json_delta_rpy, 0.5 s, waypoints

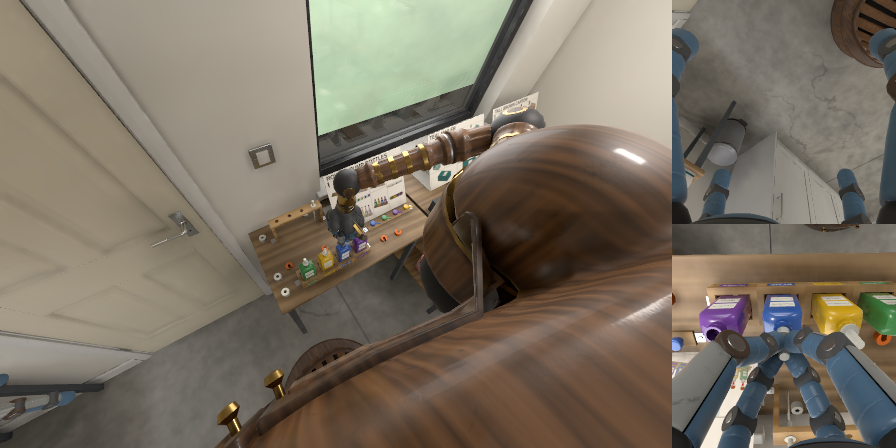R 444 -323 994, -3 3 -100, 77 64 -1, 5, tips 0 -12 180, 12 0 180, 0 13 180, -13 0 179. L 366 515 1194, 0 0 -100, 0 -100 0, 195, tips 0 110 179, 110 0 179, 0 -110 179, -110 0 179. Base. Head -35 55. Camera 93 -41 1737, 47 -33 -82, -57 -82 0

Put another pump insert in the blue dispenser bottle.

{"right": {"position": {"x": -0.3, "y": 0.2, "z": -18.8}, "rotation": {"roll": 0.0, "pitch": -0.2, "yaw": 0.0}, "grip": 0.00, "thumb": {"thumb_x": 0.0, "thumb_y": 8.5, "thumb_z": -4.5}, "index": {"index_x": -12.0, "index_y": -1.0, "index_z": -7.0}, "middle": {"middle_x": 2.0, "middle_y": -10.9, "middle_z": -5.9}, "ring": {"ring_x": 8.0, "ring_y": 0.0, "ring_z": -4.0}}, "left": {"position": {"x": -0.2, "y": 0.1, "z": -0.4}}, "base": {"forward": 0.1, "left": -0.1, "turn_left": 0.0}}
